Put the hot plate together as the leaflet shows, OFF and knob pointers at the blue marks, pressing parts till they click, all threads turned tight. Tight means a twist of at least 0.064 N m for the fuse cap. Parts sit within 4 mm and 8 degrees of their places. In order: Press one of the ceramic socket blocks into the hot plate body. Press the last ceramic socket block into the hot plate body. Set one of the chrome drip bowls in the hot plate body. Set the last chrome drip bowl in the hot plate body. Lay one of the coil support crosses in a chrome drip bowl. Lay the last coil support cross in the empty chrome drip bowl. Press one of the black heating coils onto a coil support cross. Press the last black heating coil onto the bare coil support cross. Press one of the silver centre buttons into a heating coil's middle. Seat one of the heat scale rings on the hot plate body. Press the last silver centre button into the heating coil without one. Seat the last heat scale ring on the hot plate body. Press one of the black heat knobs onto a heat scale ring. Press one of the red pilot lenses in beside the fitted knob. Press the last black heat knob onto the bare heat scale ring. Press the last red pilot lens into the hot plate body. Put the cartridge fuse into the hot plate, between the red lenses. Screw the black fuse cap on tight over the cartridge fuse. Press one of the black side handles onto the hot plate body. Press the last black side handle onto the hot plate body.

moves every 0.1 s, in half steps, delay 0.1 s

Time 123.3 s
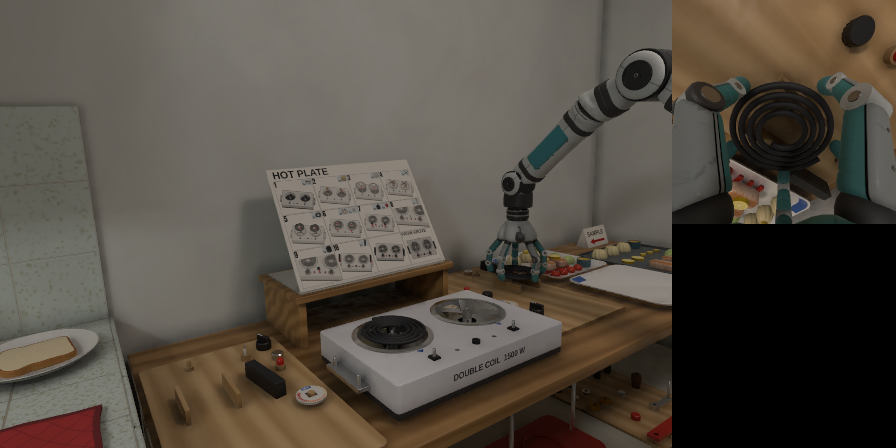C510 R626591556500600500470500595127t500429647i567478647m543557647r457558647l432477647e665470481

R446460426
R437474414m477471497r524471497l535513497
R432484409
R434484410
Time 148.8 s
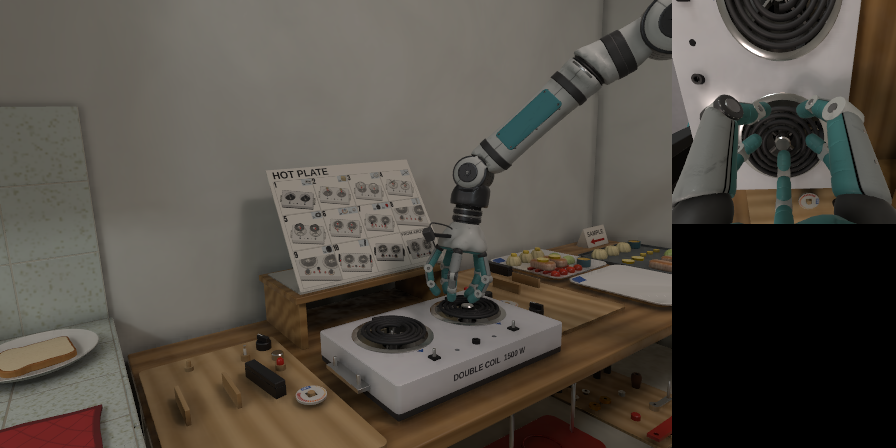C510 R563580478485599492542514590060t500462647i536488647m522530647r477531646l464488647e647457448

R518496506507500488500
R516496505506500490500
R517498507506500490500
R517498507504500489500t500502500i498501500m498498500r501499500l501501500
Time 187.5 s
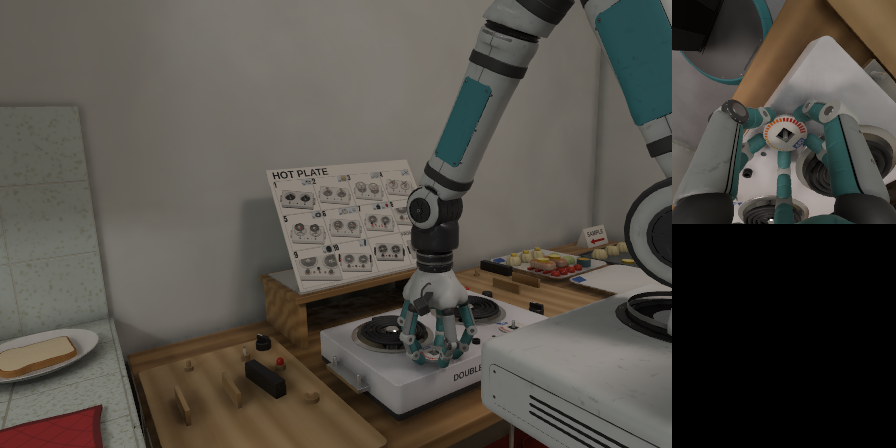C510 R540589429500600501479499598051t500470646i531490646m521529647r480528647l469491646e577442385

R503502499t500499500i501500500m500500499r500500499l499500500
Rt500498500m501500500r499501500l499499500
Rt500495500i504499500m502503500r498503500l496499500
Rt500490500i508497500m504505500r496505500l492497500
Rt500489500i509497500m505506500r495506500l491496500
Rt500493500i508497500m505506500r495506500l492496500
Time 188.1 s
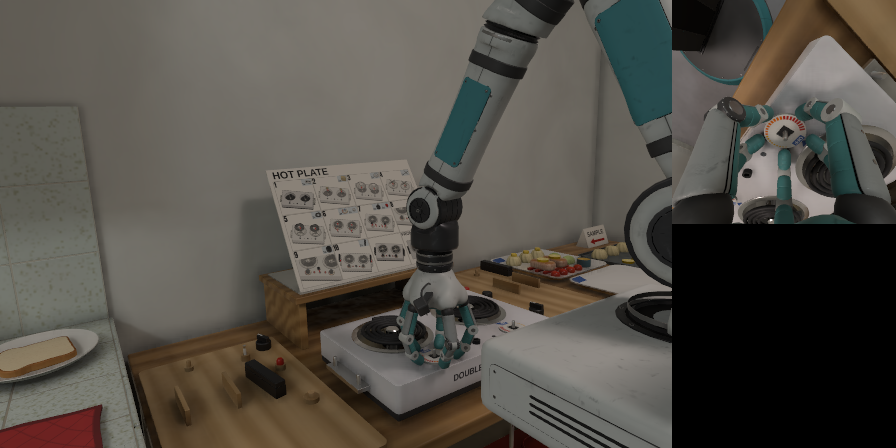C510 R540589429500600501479499598064t500460646i537488646m524533646r477533646l463489646e577442385

Rt500499500i506498500
Ri504498501r497503500l496498501
hold
Rt500501501r499500501
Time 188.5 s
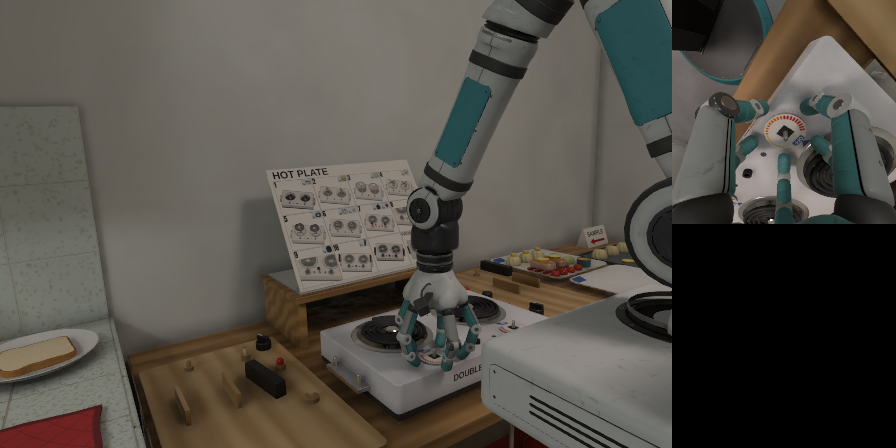C510 R540589429500600501479499598071t500459647i541486646m526536646r473537647l459486646e577442385

Rm501502501r502497501l499500502
Rt500501500i501500501r503496500
Ri503499501m501503501r502499500l497500501
R500486500t500504500i497501500m498498500r502498500l502501500
R500464500t500507500i493502500m496495500r503496500l506502500
R472456504500494500500t500510500i489504500m494491500r505493500l510503500
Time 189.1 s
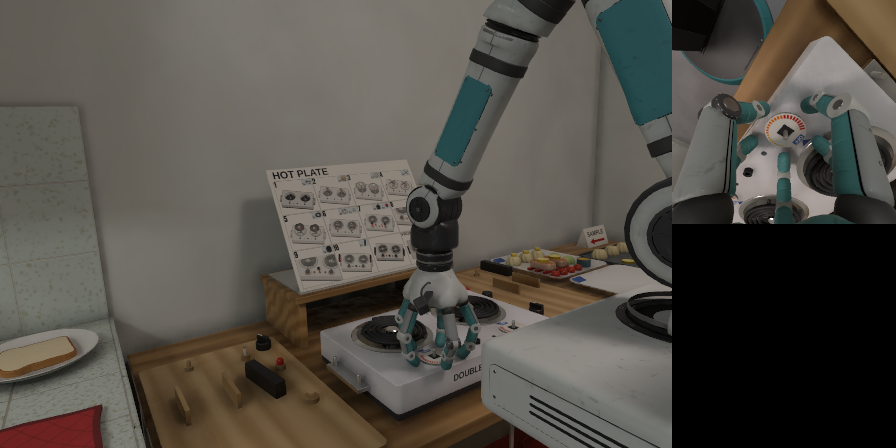C510 R540587429500600501479499598067t500462647i541486647m526536647r475534647l459487647e579440382

R429464510500484500500t500505500i488504500m493490500r506492500l511504500
R397478514500474500500t500505500i493502500m493490500r506491500l506502500
R386488517500470500500t500503500i495502500m497496500r503496500l506502500
R385490518499466502500i496501500m497496500r503496500
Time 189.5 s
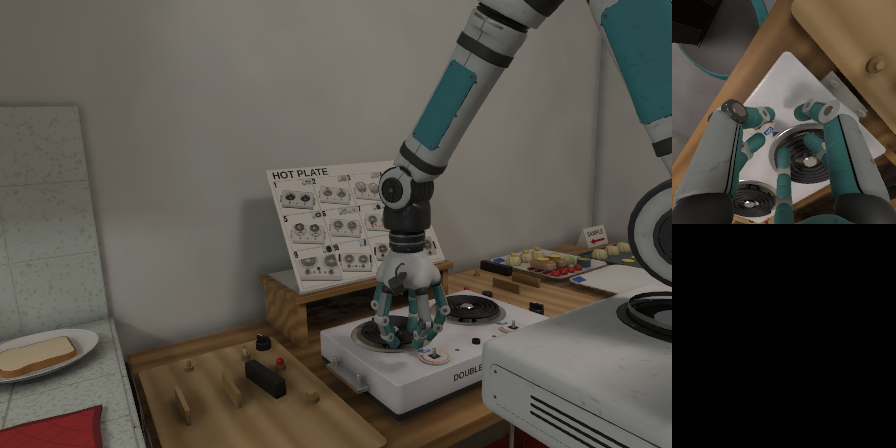C510 R523580431500600501465499594046t500470647i530490647m519525647r482525647l470490647e571443384

R386490517499462502500t500503499i494502498m497496498r503496498l506502498
R388492518499460502500t500501500i498501500m499498500r501499500l502501500
R389492523499458502500
R392490534499456502500
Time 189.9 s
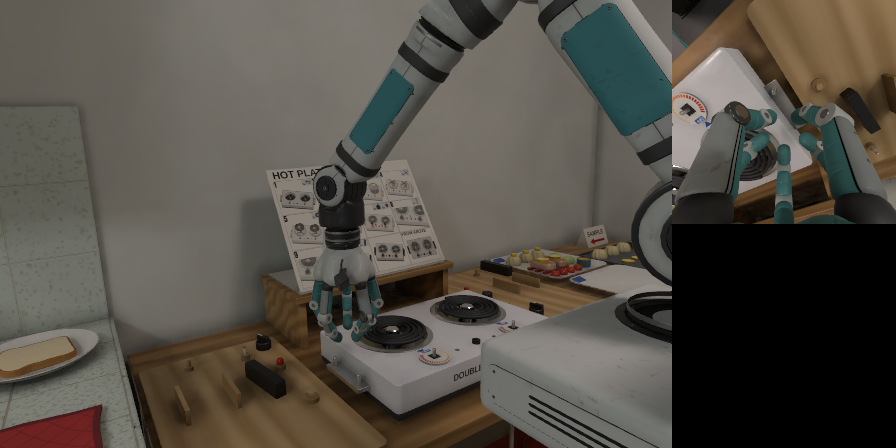C510 R497579435500600500439500580039t500473646i526492646m516522646r484522646l474492646e557450390

R395490545501454503500
R404488557502454501500
R415488573500456500500
R431488590499458502500
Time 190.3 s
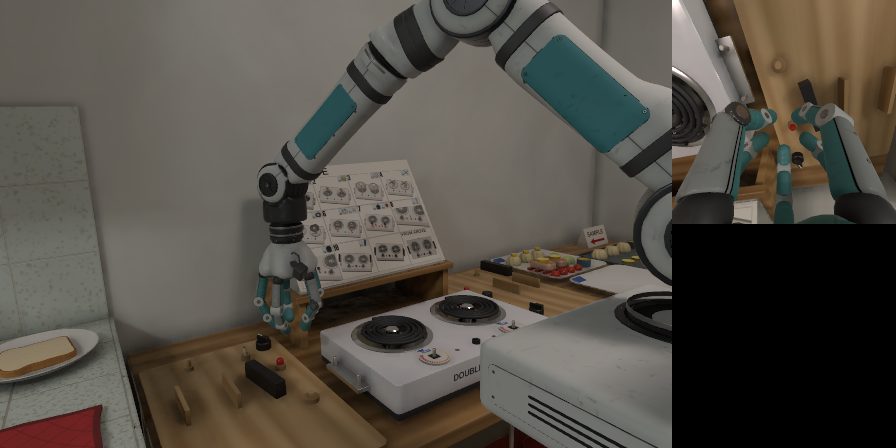C510 R473576447501600500416501553040t500473647i527492647m517523647r483523647l474492647e544463398

R448488601501460503500
R461494602501464503500
R467506596501468503500
R472524583502472501500
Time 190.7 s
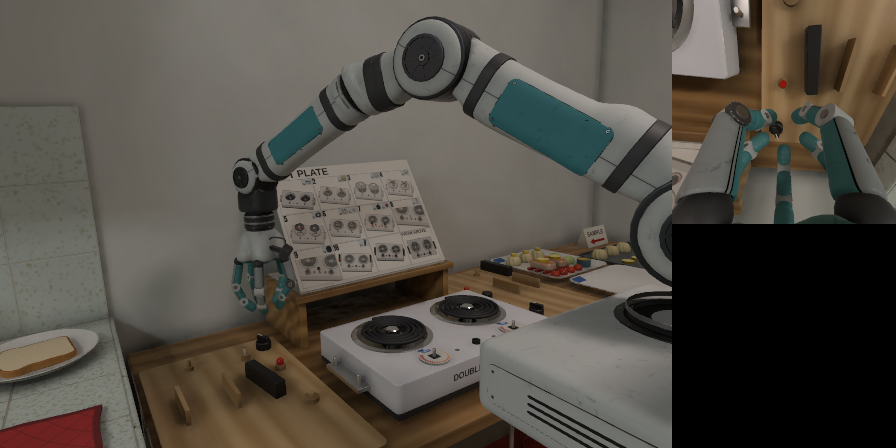C510 R462576469500600499404501526040t500473647i527492647m517523647r483523647l474492647e536481411

R481554561502476501500
R489570538502480501500
R497562517502488501500
R501546503502496504500
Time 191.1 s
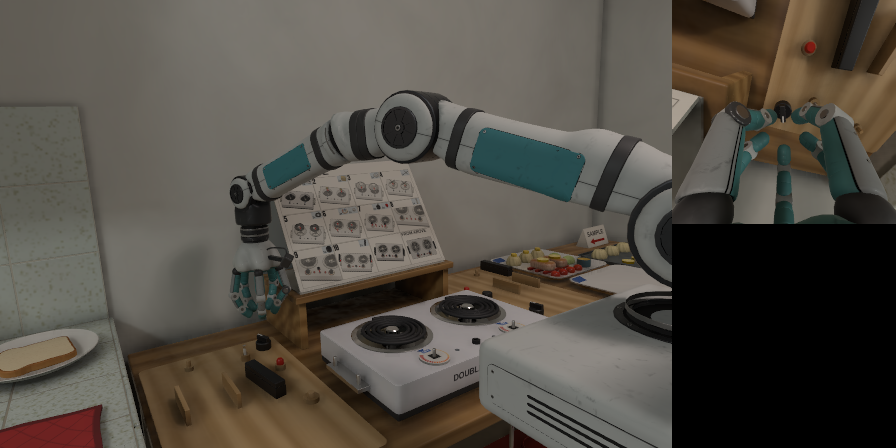C510 R457588481501600499400501509040t500473647i527492647m517523647r483523647l474492647e532498417

R503530499
R503514499502500501500
R503504499
R503500499500500500500
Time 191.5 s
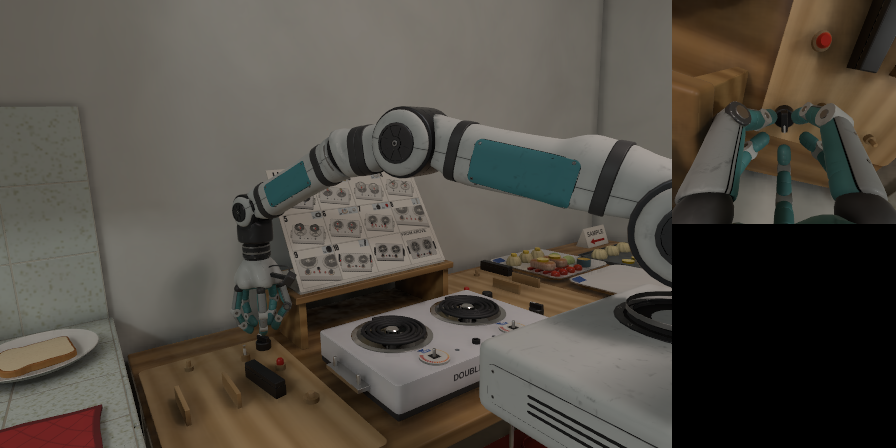C510 R457594481500600500400500508040t500473647i527492647m517523647r483523647l474492647e531500418

hold
hold
hold
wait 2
R502520497
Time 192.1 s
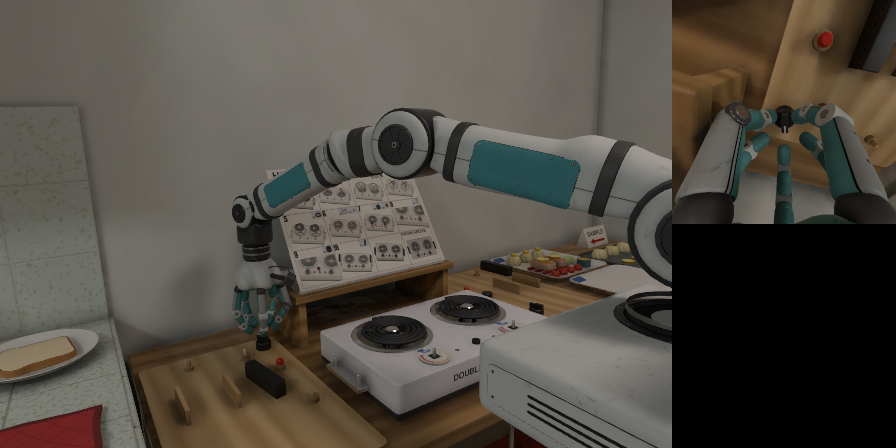C510 R457594481500600500400500508040t500473647i527492647m517523647r483523647l474492647e531500418

R502540497
R502542497
R503530499
R504516498
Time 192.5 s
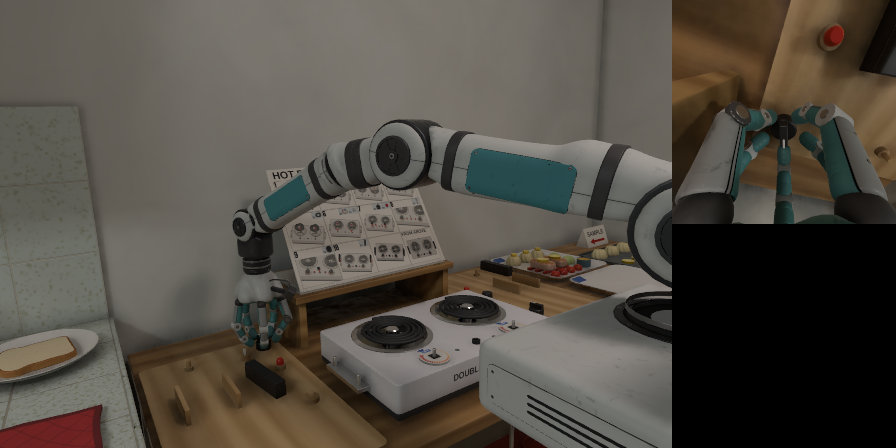C510 R457604481500600500400500508040t500473647i527492647m517523647r483523647l474492647e530505418

hold
hold
Rt500502500i498501500m498499500r501498500l503501500
Rt500505500i494502500m496496500r503496500l506502500
Rr503496500
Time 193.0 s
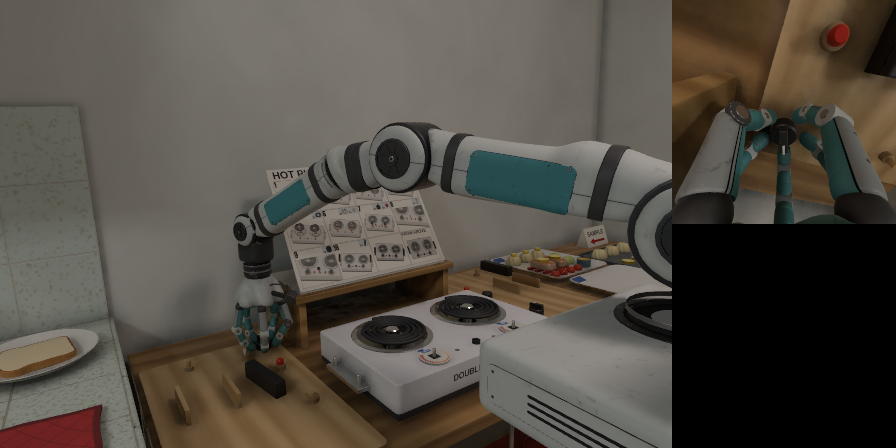C510 R457604481500600500400500508038t500474647i526492647m516522647r484522647l475492647e530505418

Rt500505500i494502500m497495500r503495500l506502500
Rt500505500m497495499r503495499l504501499
R503498499t500505498i491503496m495493496r505493496l509503496
Rt500514491i478507486m487482487r513482487l522507486
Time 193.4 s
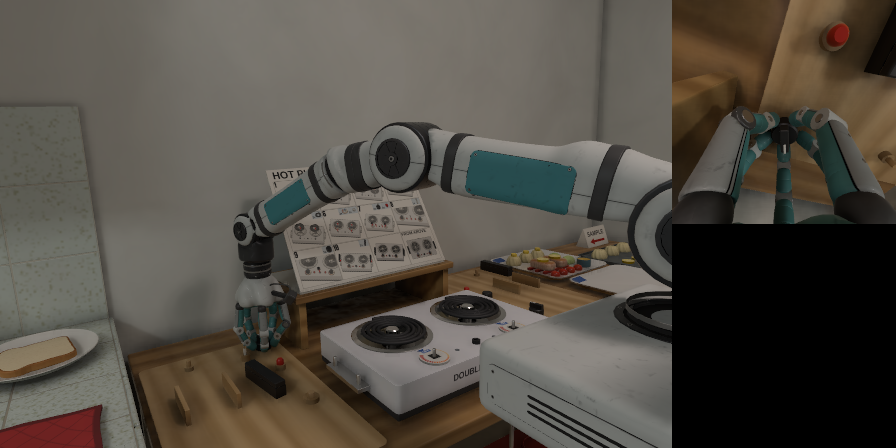C510 R457604481500600500400500508030t500478647i522493648m514519647r486519647l479493648e530505418

Rt500523485i467510476m480473477r520473477l533510476
Rt500525484i465511473m479471475r521472475l535511473
Rt500524485i466510474r521473476l534511474
Rm479472476l533511475
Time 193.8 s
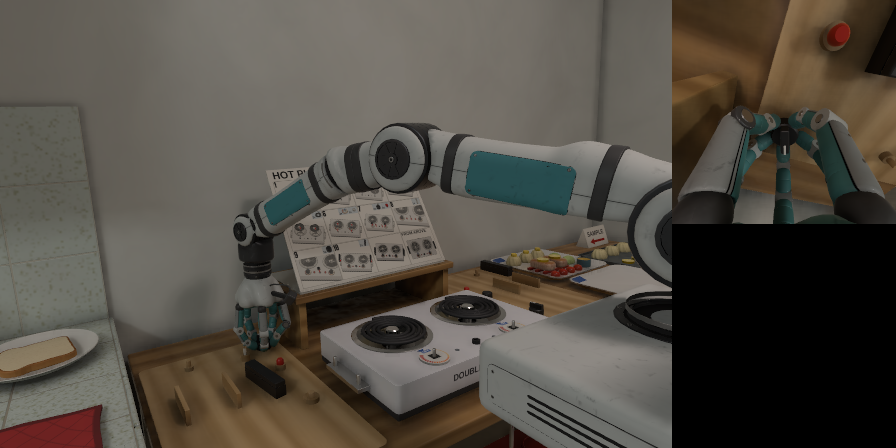C510 R457604481500600500400500508027t500479646i521494646m513518646r486517646l481494646e530505418

Rt500523485
hold
R503492499
R503472499
R504444498m479472475r522474476
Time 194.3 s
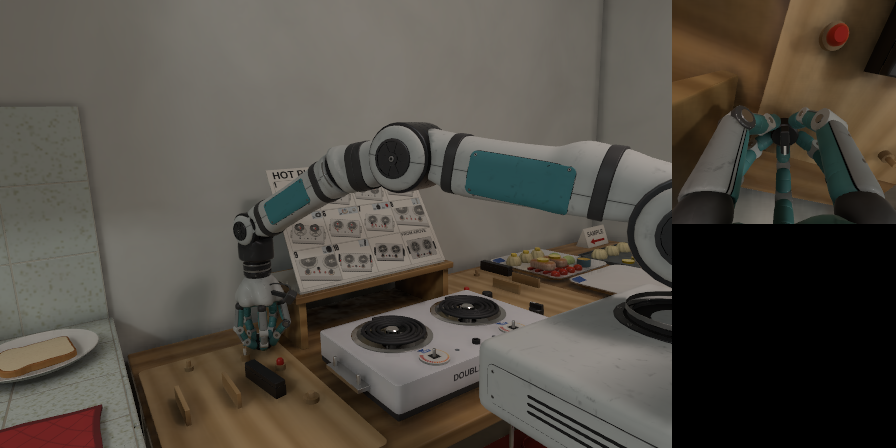C510 R457601481500600500400500508027t500480645i521494646m513518646r486517646l481494646e531504418

R505412491500502500500
R507392483500504500500
R516394461500508500500
R527412435500510500500i465508474l533511475
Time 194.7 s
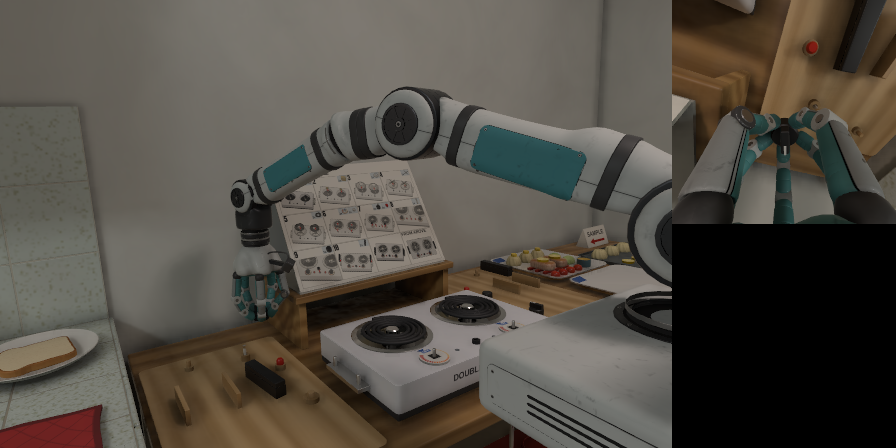C510 R459581476500600500401499512027t500480645i521494646m513518646r487517646l481494646e534487414

R534446414500508500500
R541480401498510499500
R552498399498510499500
R567500402498512499500
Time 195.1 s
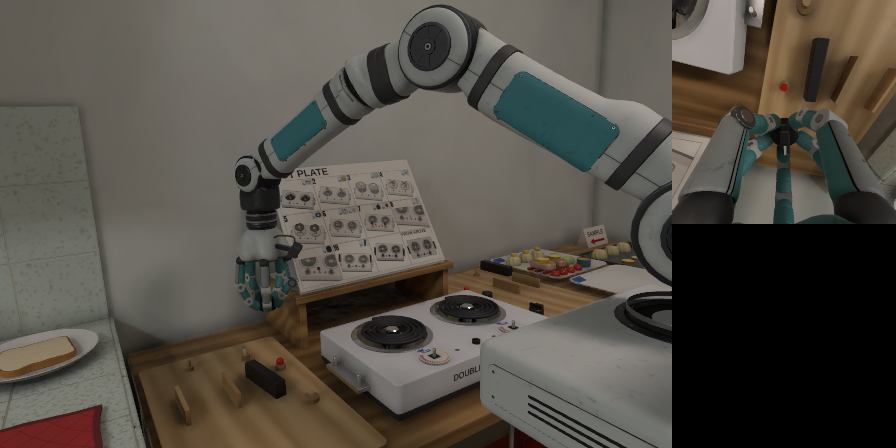C510 R469574453499600500402499520027t500480645i520494646m513518646r487517646l480494646e542466401

R582500411498512499500r523475477
R595502421498512499500
R606502437498512499500
R613502453498512499500
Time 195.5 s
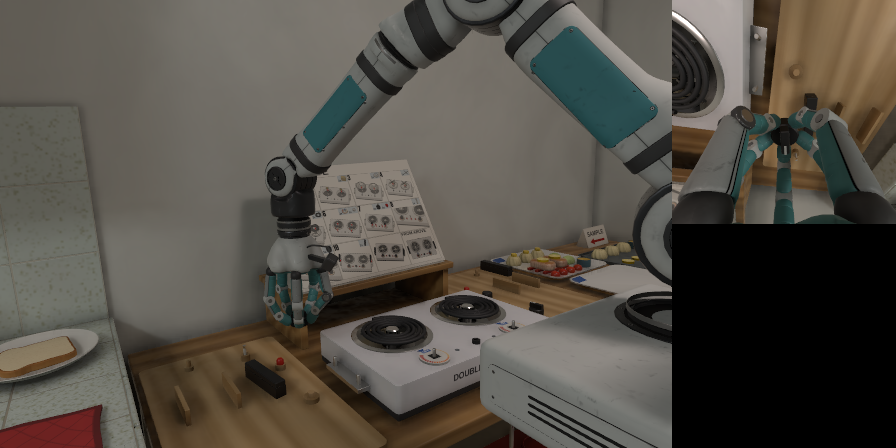C510 R488575438499600500404499528027t500480645i520494646m513518646r487518646l481494646e555451391

R619502468498512499500
R620500477500512500500
R622500481500510500500
R622502481498510499500
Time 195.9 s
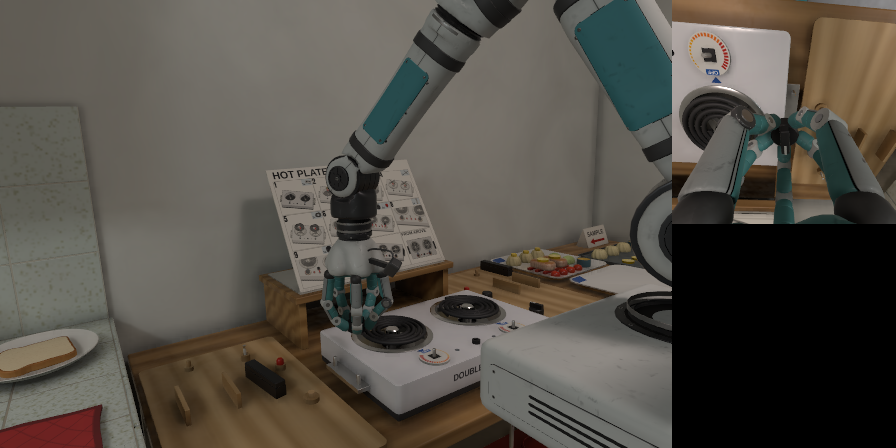C510 R518576432499600500407499538027t500480645i520494646m513518646r487518646l481494646e571443384

R616502484499508497500
R606504486499506497500
R580512489
R553520492501502498500
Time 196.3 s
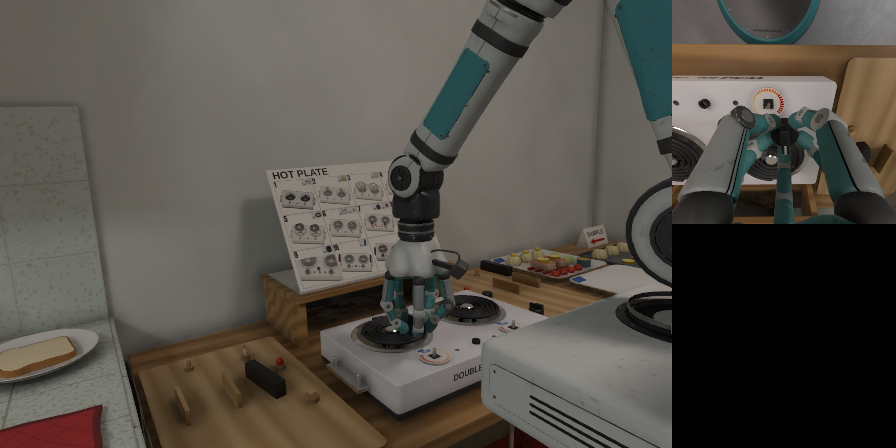C510 R536577429499600500409499541027t500480645i520494646m513518646r487518646l481494646e582439378

R528522496501502498500
R512520500m477473475r522474477l533510476
R503512502
hold
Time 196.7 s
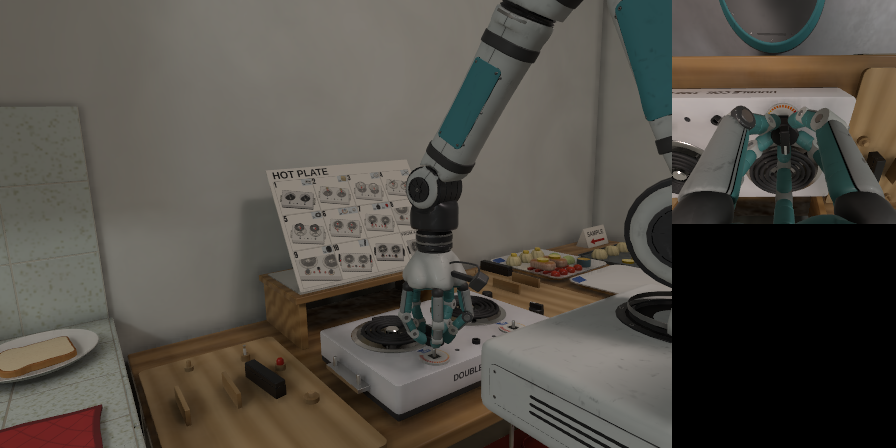C510 R540582429500600500409500542027t500480645i520494646m513518646r487518646l481494646e581439380

hold
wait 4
R504500500
R506504501500504500500
R505506503
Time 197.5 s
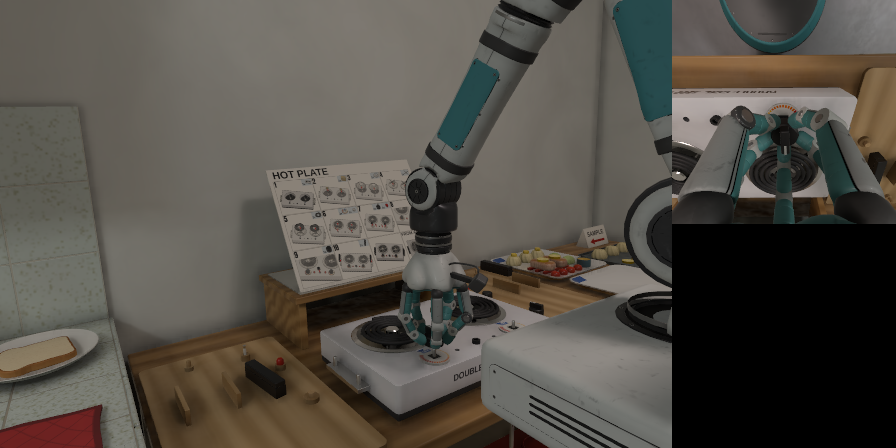C510 R540582429500600500409500542027t500480645i520494646m513518646r487518646l481494646e581440380

R503506502500502500500
R503506499
R503508499
R503508499
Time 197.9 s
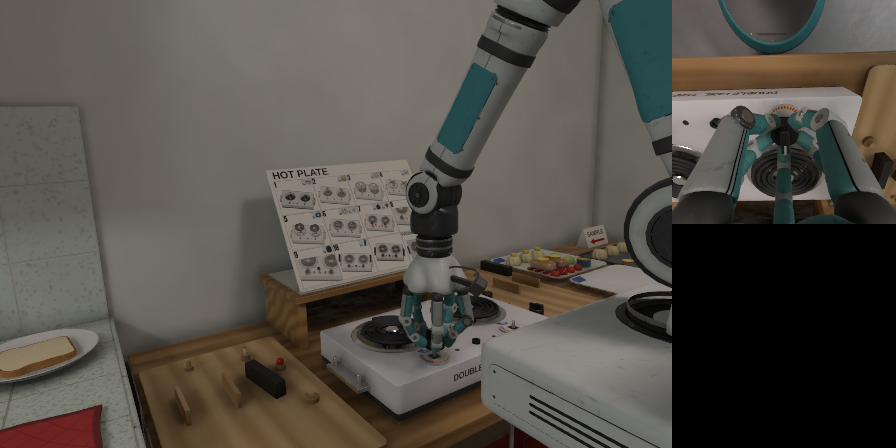C510 R540584429500600500410500544027t500480645i520494646m513518646r487518646l481494646e580440382

R503508499
R503508499
R503508499
R503504499
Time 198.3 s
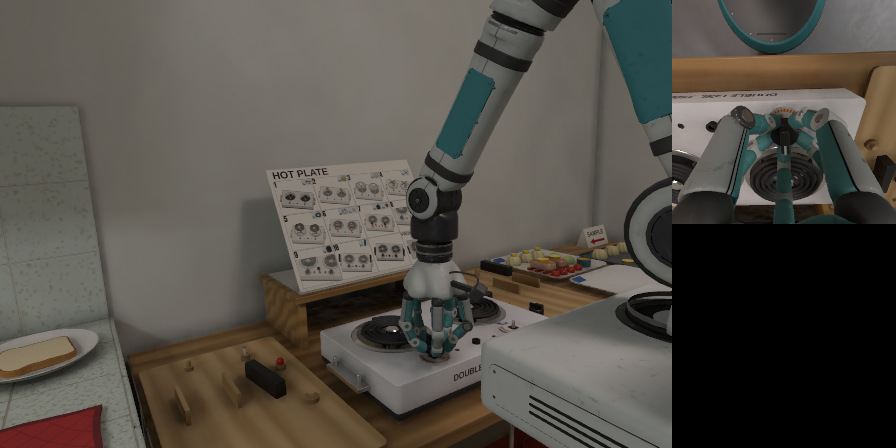C510 R540586429500600500410500544027t500480645i520494646m513518646r487518646l481494646e578441383

hold
hold
Rt500522486m476473474r523475477l533509476
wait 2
R503502499
R503506499
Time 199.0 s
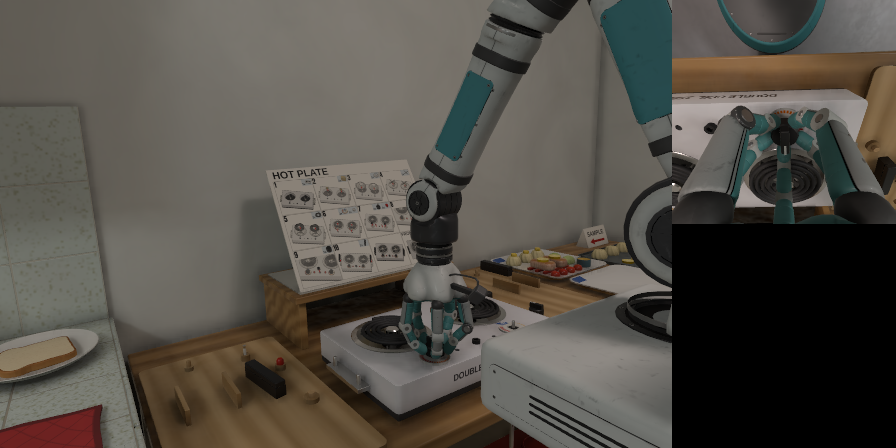C510 R540586429500600500410500544027t500480645i520494646m513518646r487518646l481494646e578441384

R503510499
R504510500
R504512500
R503518499
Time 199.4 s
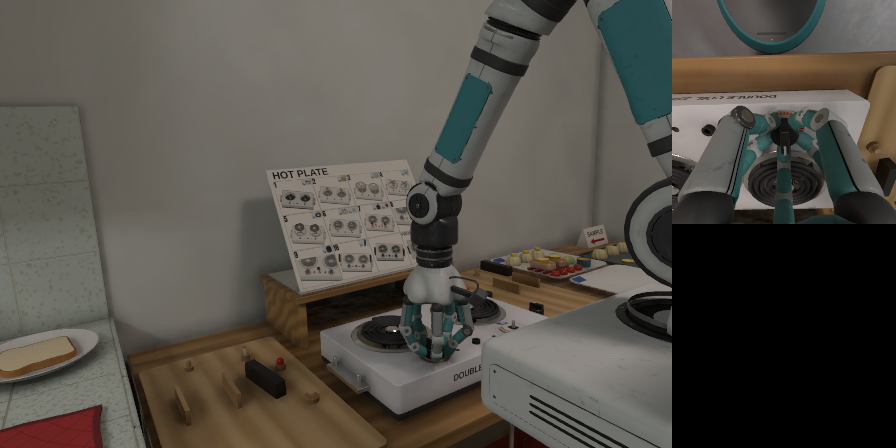C510 R540588429500600500410500544027t500480645i520494646m513518646r487518646l481494646e577441385

R503522499t500523486i466510475m480472476r520472476l533511475
R502500501500500500500
R504498500
hold
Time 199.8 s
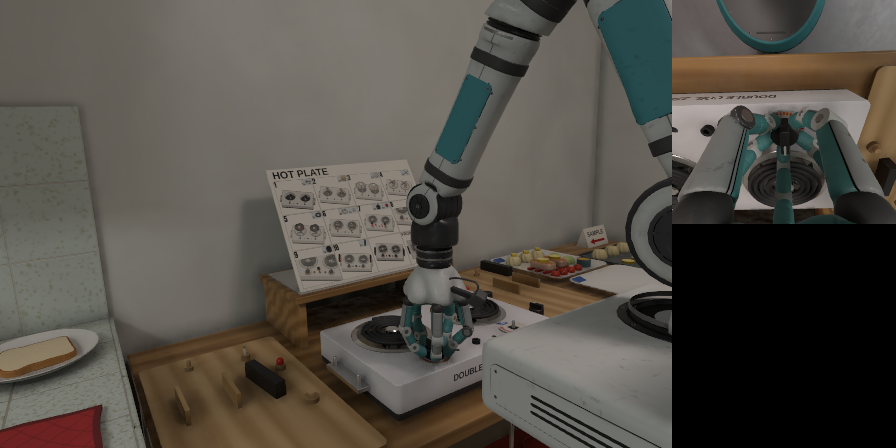C510 R540588429500600500410500544027t500479645i521494646m513517646r487517645l481494646e577441385

hold
hold
hold
R503498499
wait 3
Rt500521487i469509478m481475479r519475479l531510478
Rt500510495i484505492m490487492r509488492l515505492
Rt500499500i499500500m500499500r500499500l501500500
Ri501500500m501500500r499500500l499500500
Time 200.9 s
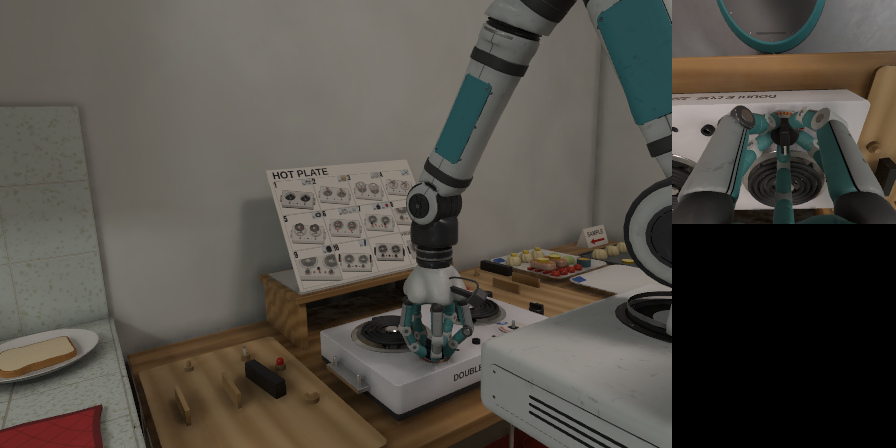C510 R540588429500600500410500544029t500479646i522494647m514518646r486518646l480494646e578441384

hold
Rt500500499i500500499m500500499r500500499l500500499
Rt500499499i501500499m500501499r499501499l499500499
Rt500495500i505498500m502503500r498503500l495498500
Rt500493501i506497500m503504500r497505500l493497500
Rt500495501i504498500r498503500l495498500
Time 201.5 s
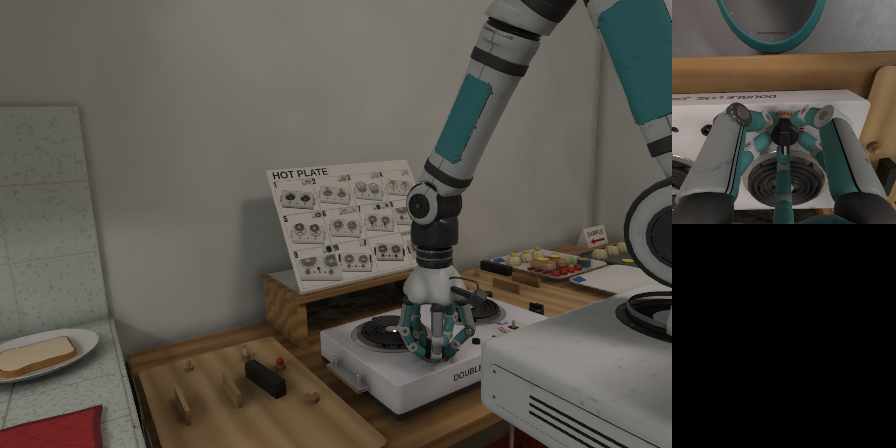C510 R540588429500600500410500544038t500473646i526492646m516522646r484521646l475492646e577441384

Rm501502500r499502500
hold
hold
R503476499t500501501i498500501m499499501r501500501l501500501
R499452502t500504501i496501501m498497501r502498501l504501501
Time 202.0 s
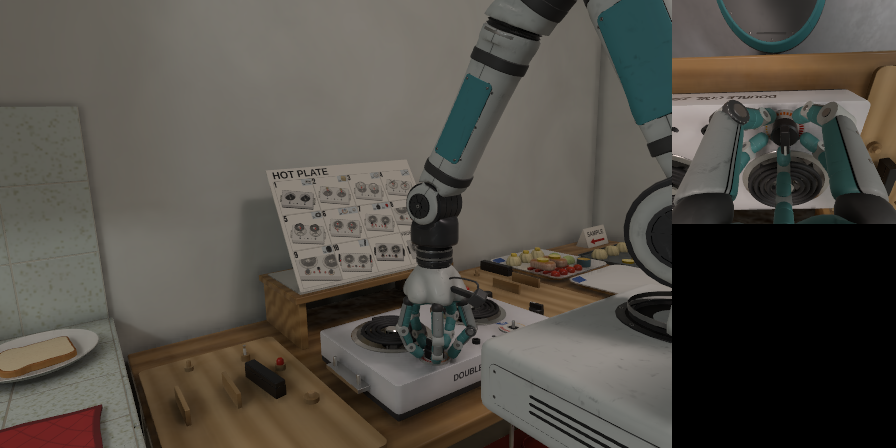C510 R540587429500600500410500544042t500471646i528491646m517524646r483523646l472491646e579441383

R472444512500502500500i495501500m497496500r502497500
R439450525t500506500i494502500m496495500r503496500l505502500
R413478535498502499500t500502499i498501499m498498499l502501499
R396508539498504499500t500507497i490503496m494492496r506492497l510503496
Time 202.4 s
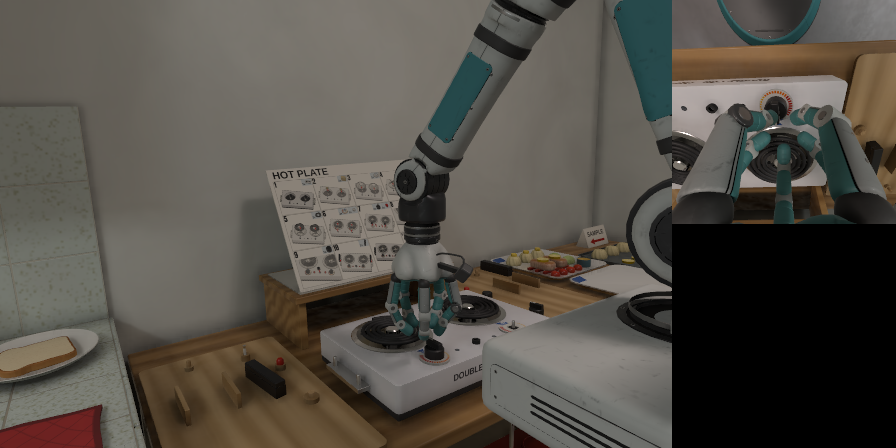C510 R531576433500600500411500545033t500476647i523493647m514519647r485520647l477492647e577441382

R391522543500504500500t500502500i498500500m499499500r501499500l502501500
R392524541501504503500t500501500i498501499m499498499r502498499l502501499
R393522540501504503500t500506498i491503496m495493496r506492496l509503496
R395522541502504501500t500499501i502500501m501501501r499501501l499499501
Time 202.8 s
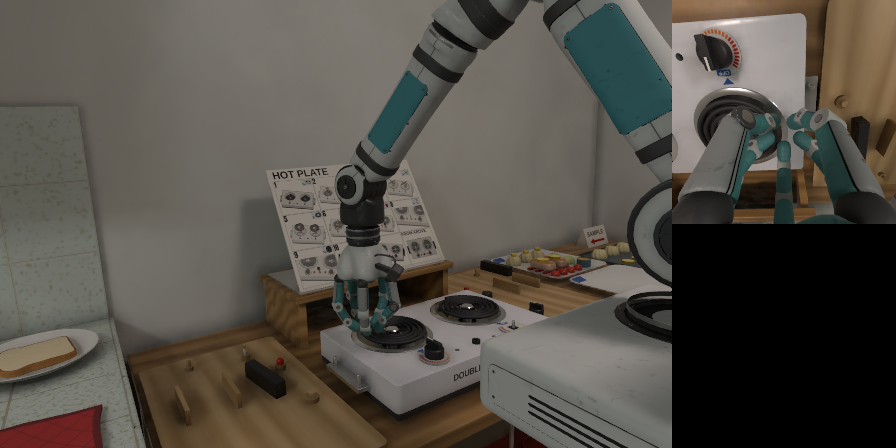C510 R503582443501600500412501548022t500480646i517494645m511515645r489515645l482494645e560450394

R394522542502504501500t500498501l497499502
R395522541501504503500i506498503
R402522537501504503500
R414524533
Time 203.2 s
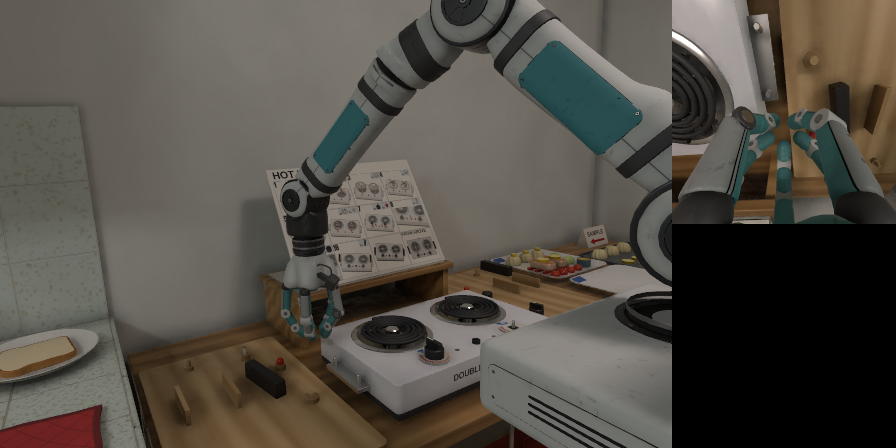C510 R482586451501600500414501550027t500478647i520494646m512517646r487517646l480493646e545465402

R440528523
R467530513
R487524506
R499518502
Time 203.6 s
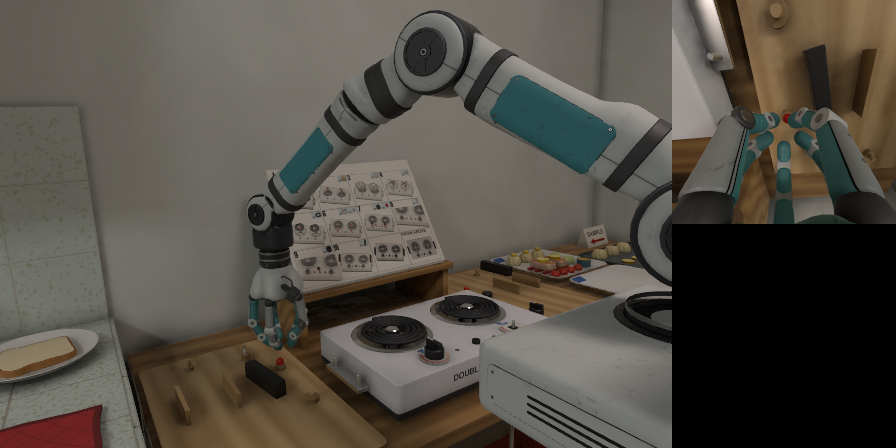C510 R470594456501600500414501551027t500478647i520494647m513517646r487518647l480493647e538474405

R503508499
R503500499500502500500
hold
hold
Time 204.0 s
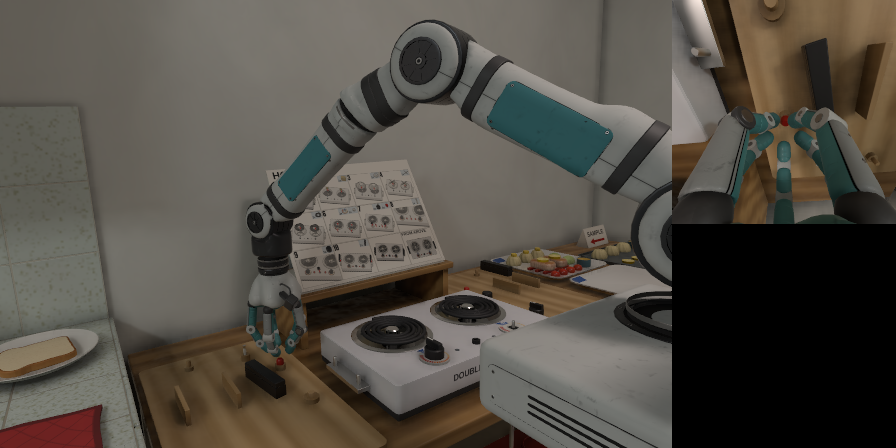C510 R470595456501600500414501552027t500478647i520494647m513517646r487518647l479493647e537475406

hold
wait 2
R501516498499498502500
R499534497
R501536498
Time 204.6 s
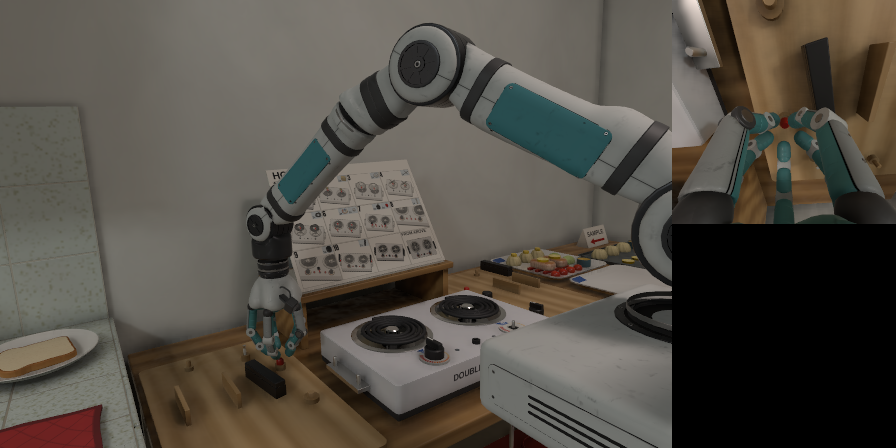C510 R469600456500600499414501551027t500478647i520494647m513517646r487518647l479493647e536477407

R503524499
R503512499
hold
hold
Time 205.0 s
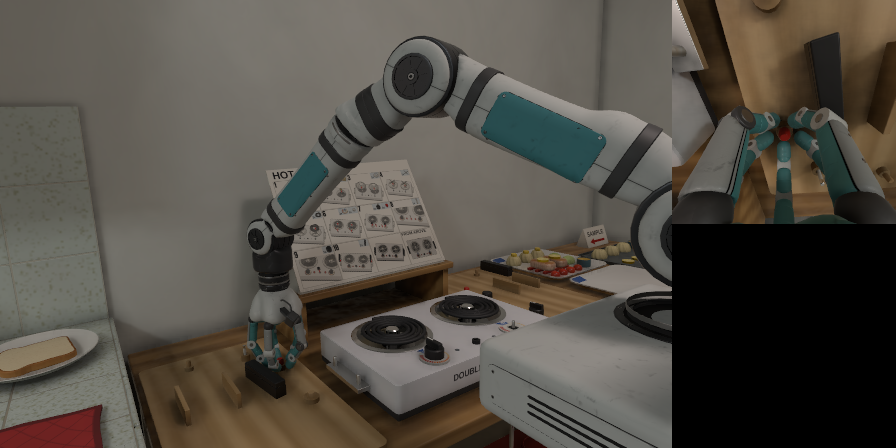C510 R469603456500600500414500551027t500478647i520494647m513517646r487518647l479493647e535479407

Rt500502500i499500500m499499500r501499500l502501500
Rt500505500i495501500m497496500r503496500l505502500
Rt500505500
Rt500505500i495502500m497496500r503496500l505502500
Rt500505500i495502500m497496500r503496500l505501500
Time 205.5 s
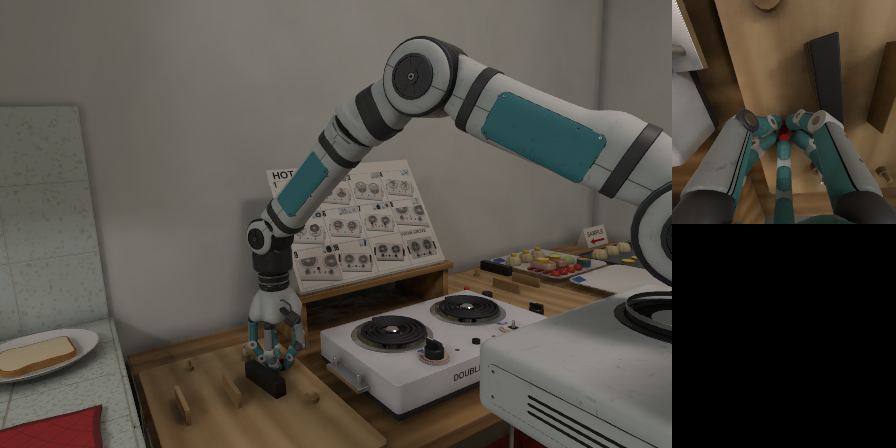C510 R469603456500600500414500551018t500483647i516494647m510514647r490514647l484495647e535479407

Rt500505500i495502500m497496500r503496500l505501500
Rt500505500i499500500m500499500r500499500l501500500
Rt500503498i495502497m497496497r503496497l506502497
Rt500505496i491503494m495493494r506493494l510503494
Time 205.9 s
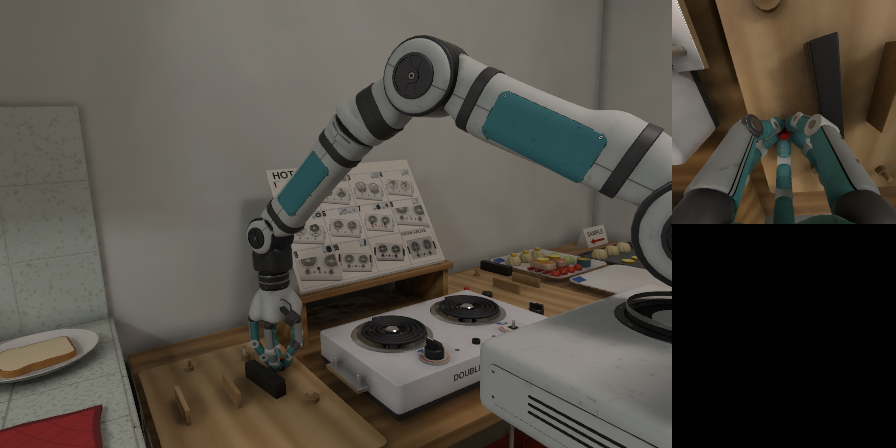C510 R469602456500600500414500551013t500487647i513496647m509512647r491512647l486496647e535479407

R503500499i492503495l509503495
Rm495494496r505494496
Rt500505497i493503496m494493496r505494496l508503495
Ri492503495m494492495r506493495l510503494
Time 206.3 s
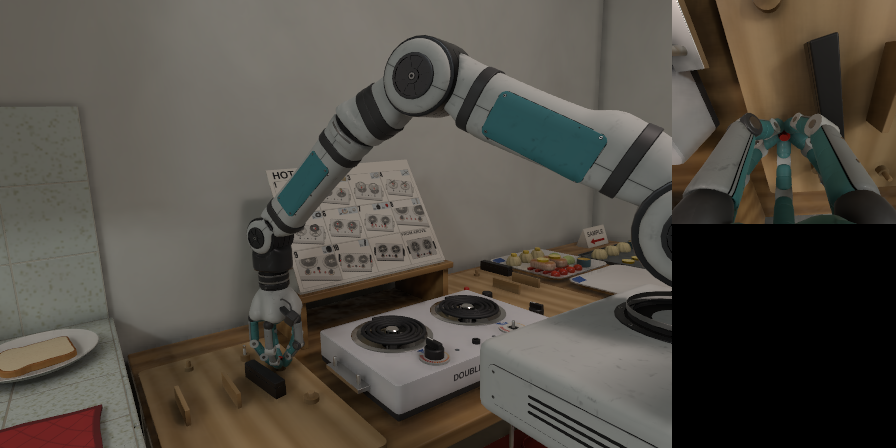C510 R469602456500600500414500551011t500487646i512496646m508511646r492511646l487496646e535479407

Rt500507496i491504494m493491494r507492494l511504493
hold
R503496499
R503474499
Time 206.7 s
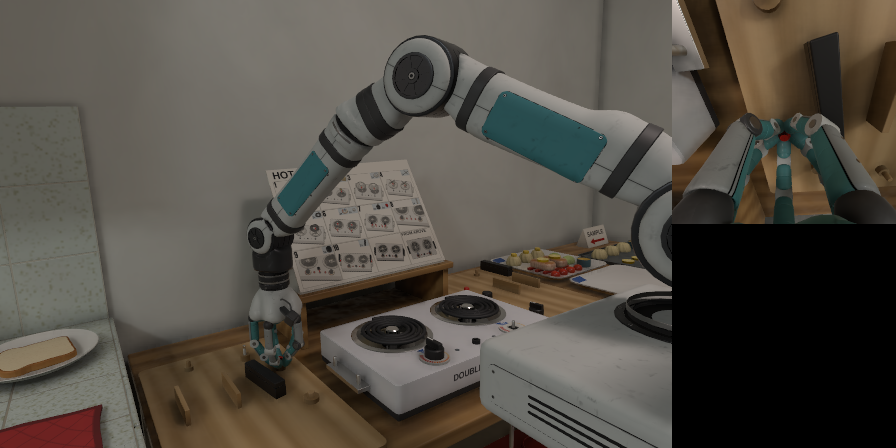C510 R469602456500600500414500551010t500488645i512496645m508511646r492511645l488496646e535479407

R505446499
R519418495502502501500
R538404490502504501500
R570422483500506500500
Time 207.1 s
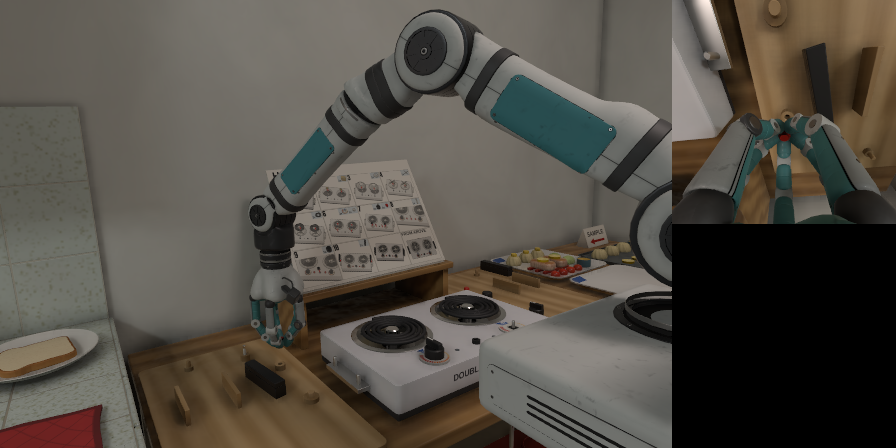C510 R473586455499600501415499552010t500488645i512496645m508511646r492511645l488496646e542467403

R598452476498508499500
R614474472498508499500
R619488470498508499500
R619494470498510499500
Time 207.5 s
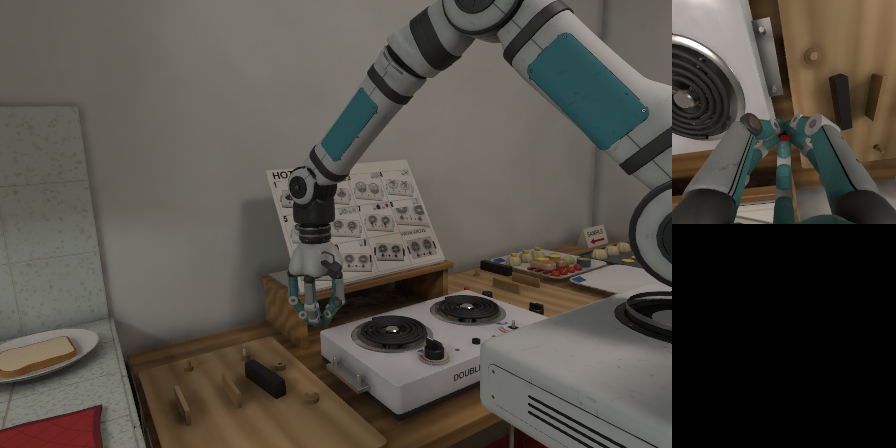C510 R497579449499600500418499557010t500488645i512496645m508511646r492511645l488496646e557453396

R618494472500510500500
R619492470501510498500
R619492470499508497500i491503496m492491494r507492495
R619494470498508499500
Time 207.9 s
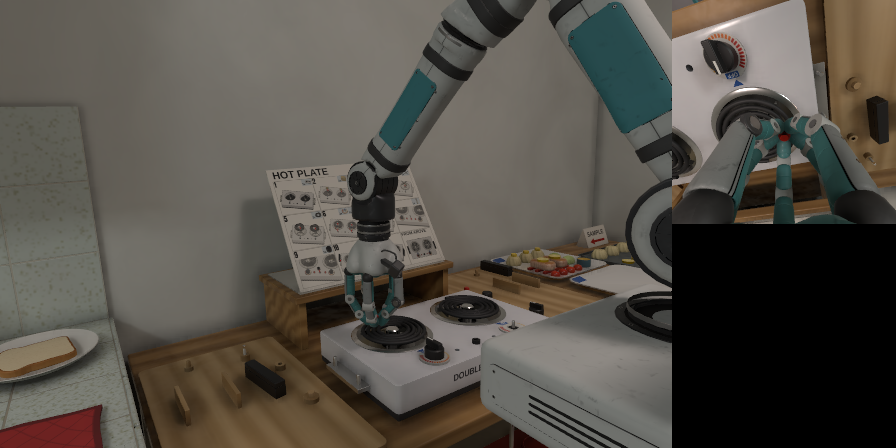C510 R523578443499600500422499563010t500488645i512496645m508511646r492511646l488496646e572444389

R617496471498508499500
R610500474501506498500
R598508476501506498500
R568520482
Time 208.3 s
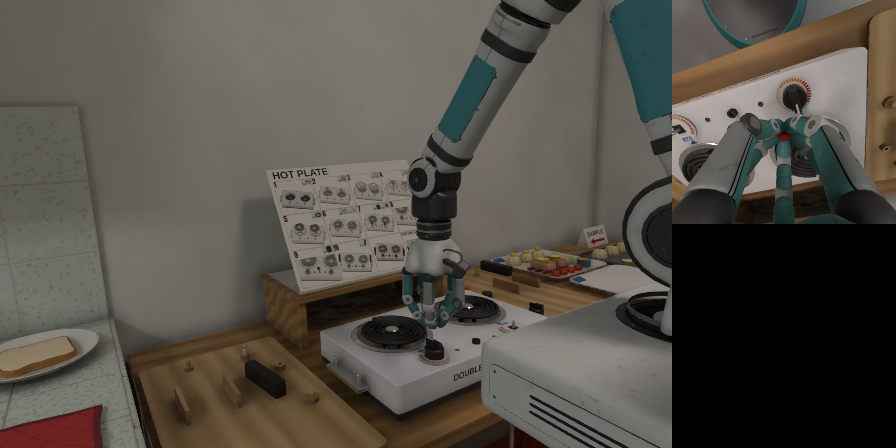C510 R547579437499600500426499567011t500488645i512496646m508511646r492511646l488496646e584439381

R540530491
R518530497
R505522499
hold
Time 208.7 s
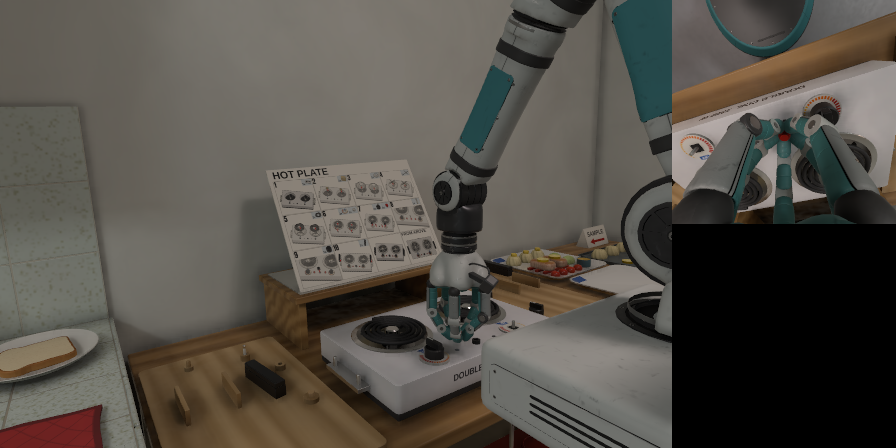C510 R552585436500600500426500567011t500488645i512496646m508511646r492511646l488496646e583440384

Ri491504494m491491492l510505494
R502498501
hold
hold
